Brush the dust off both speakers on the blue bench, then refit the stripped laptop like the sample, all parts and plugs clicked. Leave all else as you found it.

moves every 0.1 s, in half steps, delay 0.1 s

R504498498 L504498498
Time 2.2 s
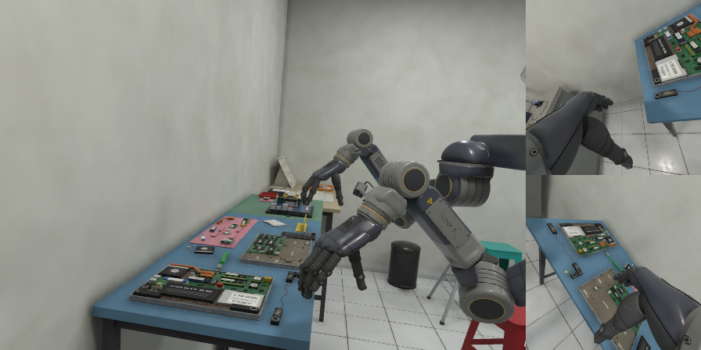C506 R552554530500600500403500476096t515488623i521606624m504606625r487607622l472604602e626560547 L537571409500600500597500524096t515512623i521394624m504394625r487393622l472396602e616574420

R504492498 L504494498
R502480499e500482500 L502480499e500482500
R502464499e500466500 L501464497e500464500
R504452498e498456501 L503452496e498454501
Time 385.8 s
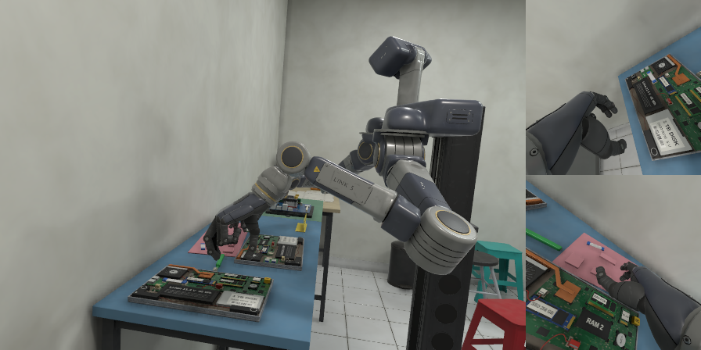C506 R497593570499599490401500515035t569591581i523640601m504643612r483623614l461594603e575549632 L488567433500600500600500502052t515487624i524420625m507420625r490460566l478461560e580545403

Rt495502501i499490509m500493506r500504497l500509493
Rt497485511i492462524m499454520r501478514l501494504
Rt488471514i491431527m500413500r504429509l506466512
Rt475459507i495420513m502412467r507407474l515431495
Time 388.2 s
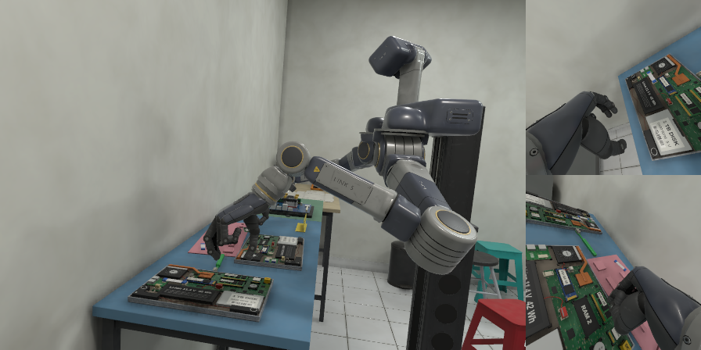C506 R498590571494598482413486452000t521545581i517548625m506543574r490540566l478539559e584537641 L488567433500600500600500502052t515487624i524420625m507420625r490460566l478461560e580544403

R502542499501500502500
R502538499
R503526501e498508496
R504522500i500499500
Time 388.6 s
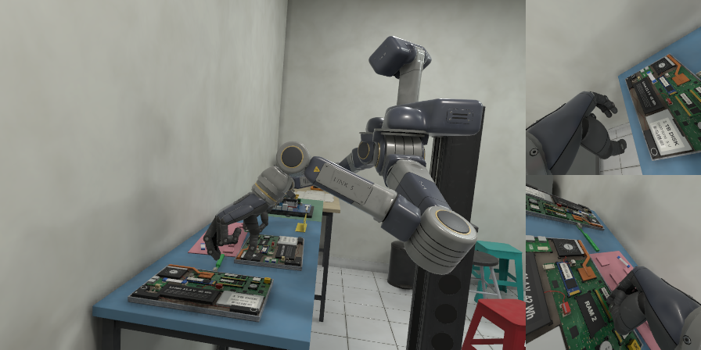C506 R497597570493598482413485452000t521545581i517547624m506543574r490540566l478539559e585541640 L488567433500600500600500502052t515487624i524420625m507420625r490460566l478461560e580544403

R505532502
R505538502i500502501
R508542503i500502501
R508542503
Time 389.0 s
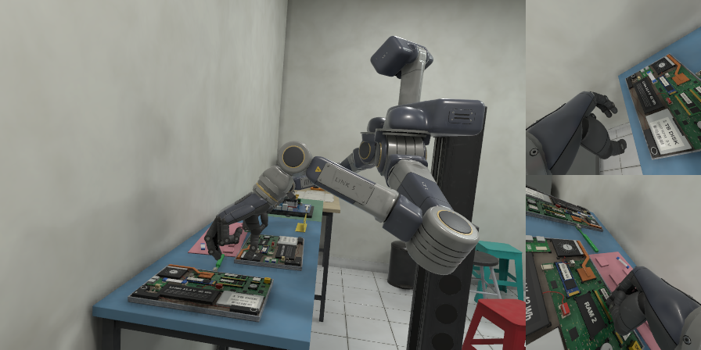C506 R497597570491598481414483453000t521544580i518544623m506543574r490540566l478539559e585541640 L488567433500600500600500502052t515487624i524420625m507420625r490460566l478461560e580544403

R508538503i499504502
R508522503
R508504503i499506502
R508484503i499503501
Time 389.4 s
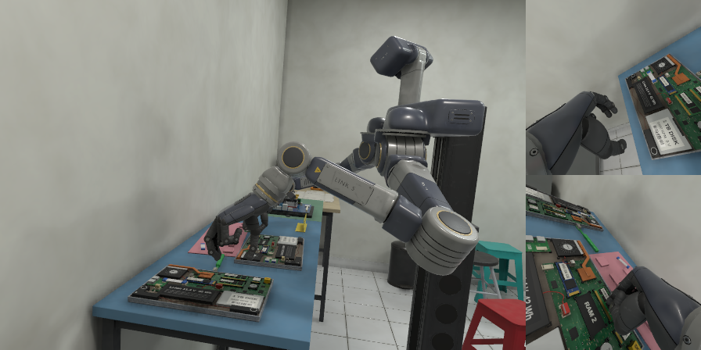C506 R497597570492598482413484453000t521544580i517546624m506543574r490540566l478539559e585541640 L488567433500600500600500502052t515487624i524420625m507420625r490460566l478461560e580545403

R505468506
R508470529
R515486555e532478515
R516496568i500499500e539482514
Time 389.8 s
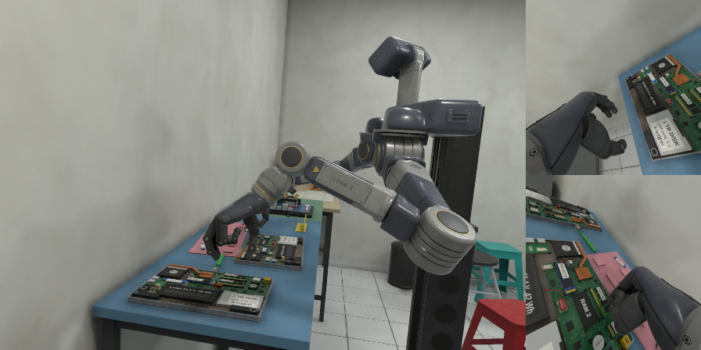C506 R498593575493598483413486452000t521544580i517549625m506543574r490540566l478539559e586538641 L488567433500600500600500502052t515487624i524420625m507420625r490460566l478461560e580545403

R514502563
R509514536
R505524509
R503528501
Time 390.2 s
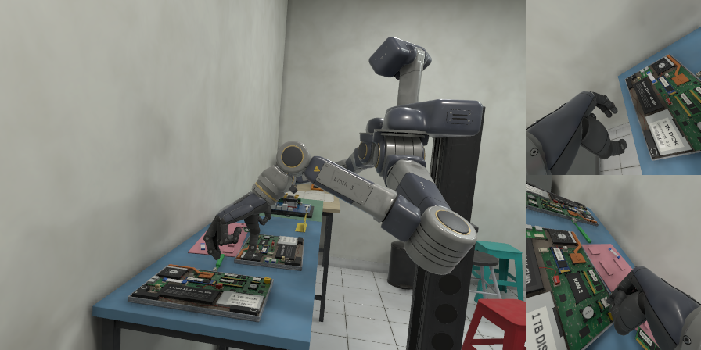C506 R501595585493598483413486452000t521544580i517547624m506543574r490540566l478539559e594538643 L488567433500600500600500502052t515487624i524420625m507420625r490460566l478461560e580545403

R502524499
R502522499
R503530501i500502501
R505536502
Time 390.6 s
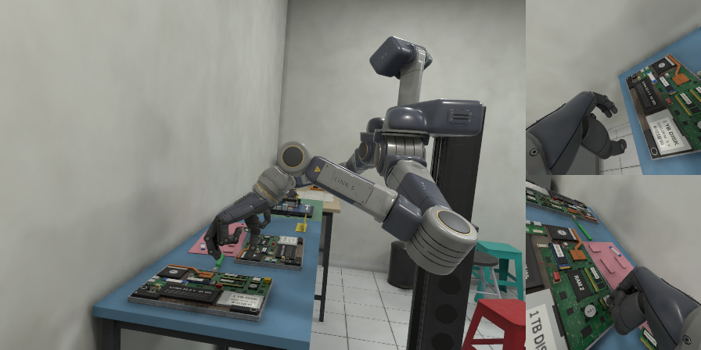C506 R500597585492598482413484453000t521544580i518544623m506543574r490540566l478539559e594540642 L488567433500600500600500502052t515487624i524420625m507420625r490460566l478461560e580544403

R505540502
R508542503i499506502
R508538503
R510524502i498508503e494496501
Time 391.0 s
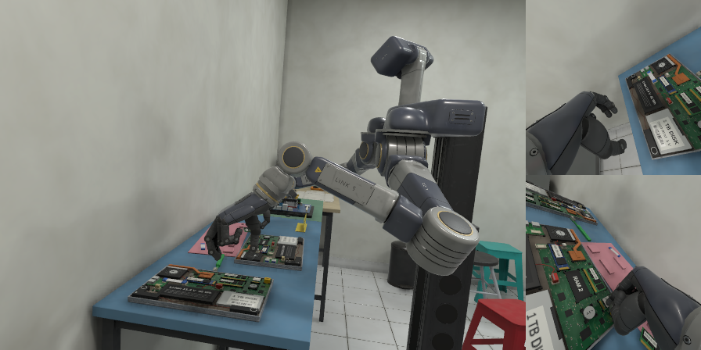C506 R499597585491598482413483453000t521544580i518543623m506543574r490540566l478539559e594541642 L488567432500600500600500502052t515487624i524420625m507420625r490460566l478461560e580545403

R508504503i498509503
R505484502i498508503
R503466505
R506464526i500499500
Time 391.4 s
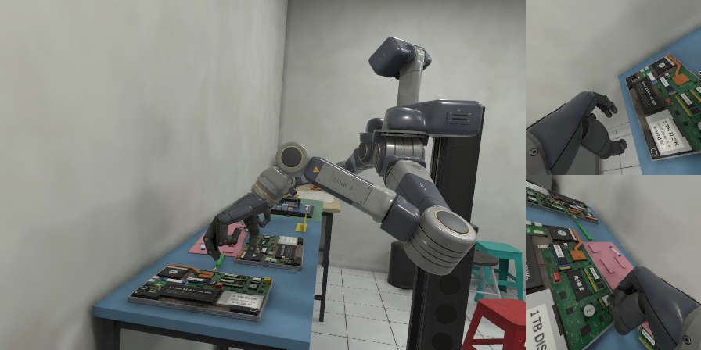C506 R500594586494598483413486452000t521544580i516552626m506543574r490540566l478539559e594538643 L487567433500600500600500502052t515487624i524420625m507420625r490460566l478461560e580545403

R510476546i501497499
R507492537i501496499
R503504514e500498500
R501508502
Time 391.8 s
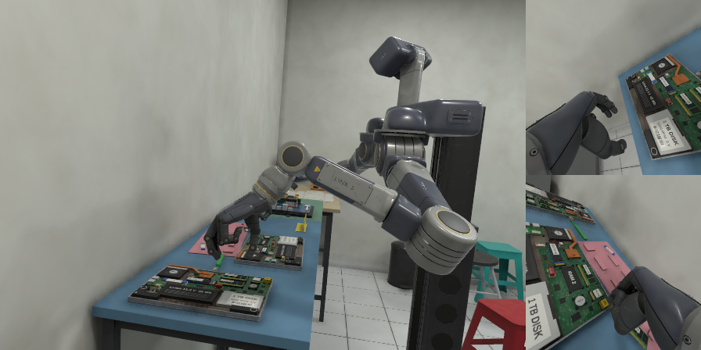C506 R501591592493598483413486452000t521544580i517549625m506543574r490540566l478539559e598537644 L488567433500600500600500502052t515487624i524420625m507420625r490460566l478461560e580545403

R499506498
hold
hold
hold
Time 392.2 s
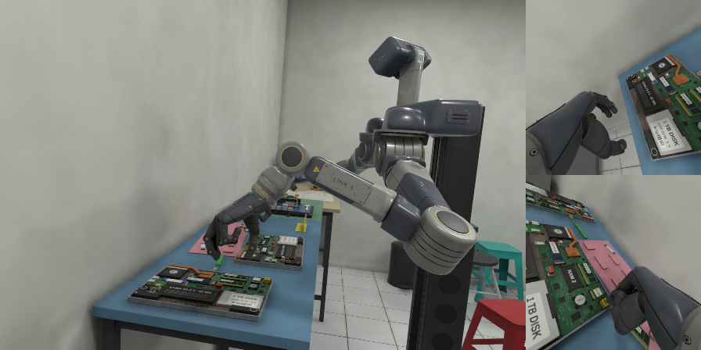C506 R501593592494598483413486452000t521544580i517548625m506543574r490540566l478539559e597537644 L488567433500600500600500502052t515487624i524420625m507420625r490460566l478461560e580545403

R502508499
R502518499500498500500
R502522499
R502522499
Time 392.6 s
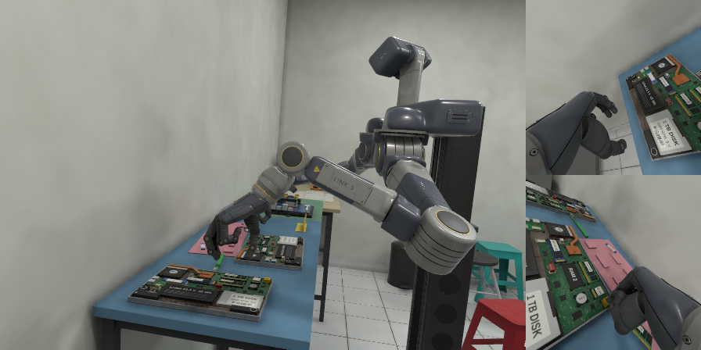C506 R501595592494598483414486452000t521544580i517548625m506543574r490540566l478539559e597538643 L488567433500600500600500502052t515487624i524420625m507420625r490460566l478461560e580545403

R502524499
R504532500501500497500
R505538502
R507542501i499504501
